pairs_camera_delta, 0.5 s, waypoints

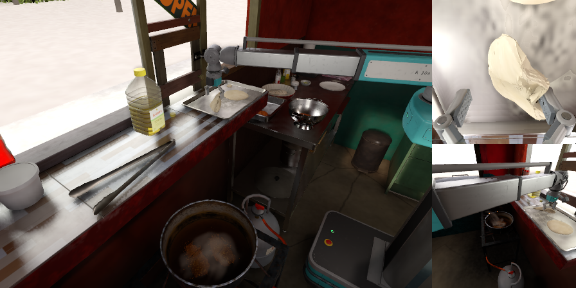R -7 -221 1136, 2 80 60, 82 33 -46, 70. Camera 1628, 0 -82 -57

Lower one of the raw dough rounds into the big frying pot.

position x=+12 y=+2 z=-9 rotation rx=-7.3 ry=+3.8 rz=-5.2 grip=-46
